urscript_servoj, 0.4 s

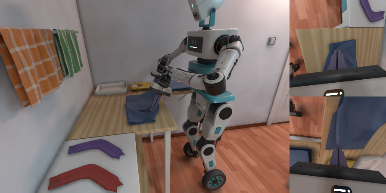R joints 37 46 -61 131 31 -108 154, 388 -236 858, 33 -23 -92, 94 6 32, 3. L joints 58 41 -77 115 40 -84 -18, 487 156 861, 43 1 -90, 90 1 43, 3. Torso joints 397. Base. Camera 663 994 1322, -14 -91 -40, -98 18 -6
servoj([0.6384, 0.7982, -1.0571, 2.2801, 0.5451, -1.8810, 2.6916]) # right
rq_move(250) # right
servoj([1.0095, 0.7172, -1.3457, 2.0065, 0.7068, -1.4689, -0.3088]) # left
rq_move(249) # left
set_torso([0.397])
set_base([0.000, 0.000, 0.0000])

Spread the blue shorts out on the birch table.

servoj([0.6193, 0.8336, -1.0671, 2.3122, 0.4963, -1.8567, 2.6989]) # right
rq_move(255) # right
servoj([0.9886, 0.7543, -1.3599, 2.0462, 0.6354, -1.4225, -0.3087]) # left
rq_move(255) # left
